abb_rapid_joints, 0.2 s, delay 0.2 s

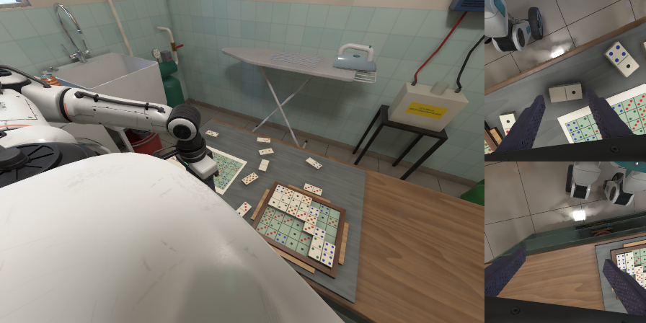R joints 117 52 -89 126 -63 97 -104, 322 -188 271, 0 0 -100, 0 100 0, 128. L joints 83 102 -101 139 77 -77 43, 244 381 60, 0 0 -100, -8 100 0, 68. Torso joints 362. Base. Head 49 46. Camera 123 60 532, 46 52 -72, 75 -66 0
T_ROB_R: MoveAbsJ [117.2,51.7,-89.4,126.3,-63.4,97.4,-103.6], vmax, fine, tool0;
T_ROB_R: g_MoveTo 128.0;
T_ROB_L: MoveAbsJ [83.5,102.2,-101.5,139.5,77.3,-77.4,43.0], vmax, fine, tool0;
T_ROB_L: g_MoveTo 68.4;
Set_torso [362.3];
Set_base [0.0,0.0,0.0];
Set_head [48.7,46.0];

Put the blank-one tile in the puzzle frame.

T_ROB_L: MoveAbsJ [81.6,101.3,-103.2,138.5,74.8,-74.7,43.6], vmax, fine, tool0;
Set_head [48.6,46.0];
